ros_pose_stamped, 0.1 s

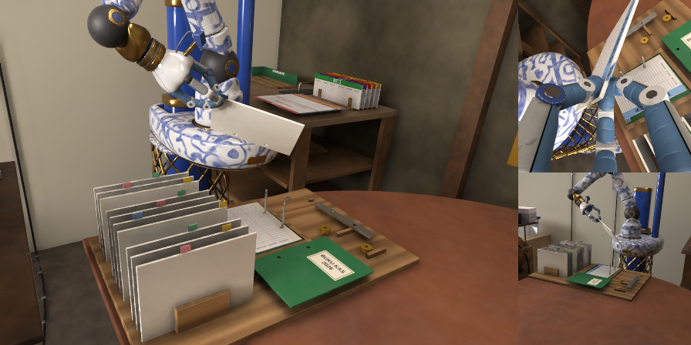R 321 -139 337, 11 82 -56, 47 -55 -70, 0, tips 0 -10 147, 6 4 145, -4 4 145. Base. Camera 1071 -516 524, -77 51 -39, 53 84 6
pose: {position: {x: 0.3211, y: -0.1386, z: 0.3365}, orientation: {x: -0.864, y: -0.189, z: -0.161, w: 0.438}}
gripper: {position: 0.0000}
thumb: {thumb_x: 0.0000, thumb_y: -0.0104, thumb_z: 0.1467}
index: {index_x: 0.0056, index_y: 0.0041, index_z: 0.1455}
middle: {middle_x: -0.0042, middle_y: 0.0043, middle_z: 0.1451}
base: {forward: 0.0000, left: 0.0000, turn_left: 0.000}

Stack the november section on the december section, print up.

pose: {position: {x: 0.3107, y: -0.1363, z: 0.3107}, orientation: {x: -0.847, y: -0.078, z: -0.180, w: 0.493}}
gripper: {position: 0.0279}
thumb: {thumb_x: 0.0000, thumb_y: 0.0140, thumb_z: 0.1309}
index: {index_x: -0.0222, index_y: -0.0129, index_z: 0.1215}
middle: {middle_x: 0.0223, middle_y: -0.0127, middle_z: 0.1215}
base: {forward: -0.0001, left: 0.0001, turn_left: 0.000}
